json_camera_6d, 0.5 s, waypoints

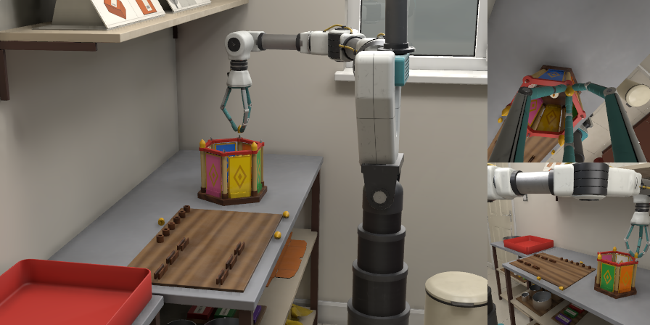R -13 -117 2614, 1 96 27, 99 2 -12, 14, tips 0 -12 199, 12 7 199, -12 7 199. Base. Camera 793, -1 -96 -27
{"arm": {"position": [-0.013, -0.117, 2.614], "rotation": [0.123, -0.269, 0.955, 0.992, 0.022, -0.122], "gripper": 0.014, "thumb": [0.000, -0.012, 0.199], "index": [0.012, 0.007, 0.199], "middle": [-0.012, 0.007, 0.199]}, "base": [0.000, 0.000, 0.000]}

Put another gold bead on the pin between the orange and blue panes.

{"arm": {"position": [-0.016, -0.115, 2.615], "rotation": [0.123, -0.263, 0.957, 0.992, 0.055, -0.113], "gripper": 0.000, "thumb": [0.000, -0.001, 0.195], "index": [-0.002, -0.002, 0.193], "middle": [0.003, 0.000, 0.193]}, "base": [0.000, 0.000, 0.000]}
